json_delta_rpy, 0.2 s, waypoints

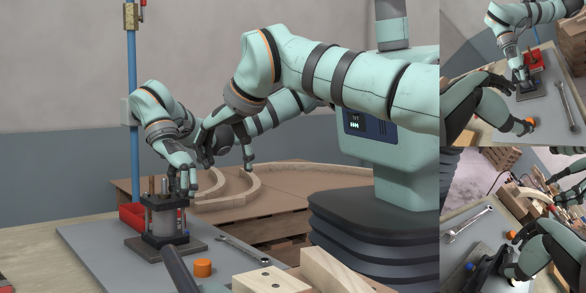R 501 -2 111, 0 1 -100, -25 97 1, 10, tips 14 23 90, 15 56 92, 6 36 62. L 456 131 201, -19 -17 -97, -66 75 0, 60, tips 12 -3 104, 20 -76 105, 5 -75 105. Base. Camera 705 865 346, -30 -94 -15, -95 31 0

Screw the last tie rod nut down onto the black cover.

{"right": {"position": {"x": 0.3, "y": 0.7, "z": -0.6}, "rotation": {"roll": -0.7, "pitch": -0.2, "yaw": 10.5}, "grip": 0.07, "thumb": {"thumb_x": 0.0, "thumb_y": 4.0, "thumb_z": 0.0}, "index": {"index_x": 0.0, "index_y": -5.0, "index_z": 0.0}, "middle": {"middle_x": 0.0, "middle_y": 0.1, "middle_z": -0.7}}, "left": {"position": {"x": 0.2, "y": -0.1, "z": -0.2}, "thumb": {"thumb_x": 0.1, "thumb_y": 0.2, "thumb_z": -0.3}, "index": {"index_x": -0.1, "index_y": 0.3, "index_z": -0.2}, "middle": {"middle_x": 0.0, "middle_y": -0.2, "middle_z": 0.0}}, "base": {"forward": 0.1, "left": 0.0, "turn_left": 0.0}}
